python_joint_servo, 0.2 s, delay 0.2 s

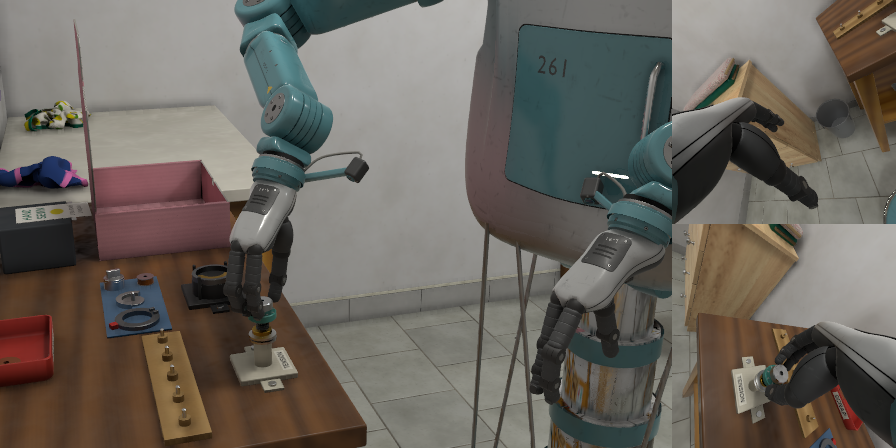R joints 59 63 -90 121 26 -50 60, 411 -227 892, -1 -2 -100, 94 33 -1, 32, tips 15 23 124, 24 70 125, 7 70 125. L joints -4 25 -47 141 -19 -93 49, 280 120 899, 0 0 -100, -100 0 0, 96, tips 15 12 123, 21 -106 124, 4 -106 125. Torso joints 381. Camera 952 517 1306, -63 -71 -33, -75 66 0
right.servo_j([1.025, 1.094, -1.565, 2.116, 0.453, -0.875, 1.048])
right.gripper.move(0.032)
right.move_thumb(0.015, 0.023, 0.124)
right.move_index(0.024, 0.070, 0.125)
right.move_middle(0.007, 0.070, 0.125)
left.servo_j([-0.072, 0.443, -0.823, 2.455, -0.323, -1.615, 0.852])
left.gripper.move(0.096)
left.move_thumb(0.015, 0.012, 0.123)
left.move_index(0.021, -0.106, 0.124)
left.move_middle(0.004, -0.106, 0.125)
torso.move(0.381)

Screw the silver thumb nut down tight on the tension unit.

right.servo_j([1.357, 1.105, -1.893, 1.934, 1.180, -0.454, 0.049])
right.move_thumb(0.015, 0.024, 0.124)
right.move_index(0.023, 0.070, 0.125)
left.servo_j([-0.072, 0.443, -0.824, 2.454, -0.324, -1.614, 0.852])
